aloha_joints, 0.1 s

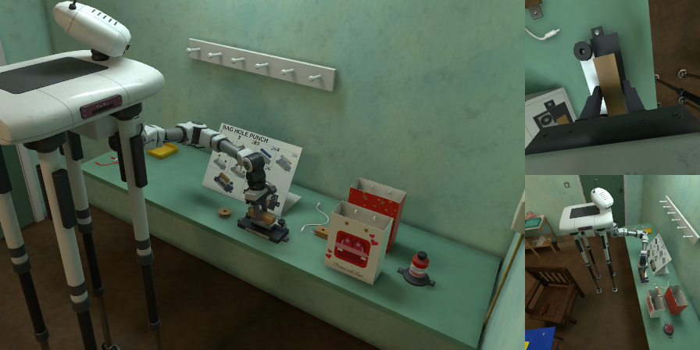R joints -4 74 93 114 109 83 -19, 498 -408 840, 0 -20 -98, -100 1 0, 38. Torso joints 664. Base. Camera -726 -1129 1834, 75 44 -50, 53 -85 4
[-0.064, 1.300, 1.622, 1.981, 1.910, 1.441, -0.335, 0.34, 0.664, 0.000, 0.000, 0.000]

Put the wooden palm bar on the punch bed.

[-0.064, 1.300, 1.622, 1.981, 1.909, 1.442, -0.336, 0.38, 0.664, 0.000, 0.000, 0.000]
